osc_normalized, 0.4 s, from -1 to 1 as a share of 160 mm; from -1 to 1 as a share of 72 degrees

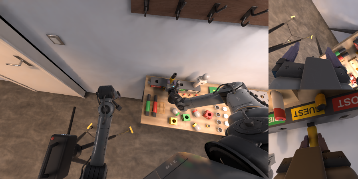R 392 -510 102, 65 -59 -49, 67 74 0, 34. L 462 -11 241, 12 0 -99, 0 -100 0, 94. Base. Camera 207 -29 967, 31 -19 -93, -53 -85 0

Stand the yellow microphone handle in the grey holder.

[-0.001, 0.000, -0.056, 0.000, 0.000, 0.000, 0.41, 0.000, 0.000, 0.000, 0.000, 0.000, 0.000, -1.00, 0.000, 0.000, 0.000]
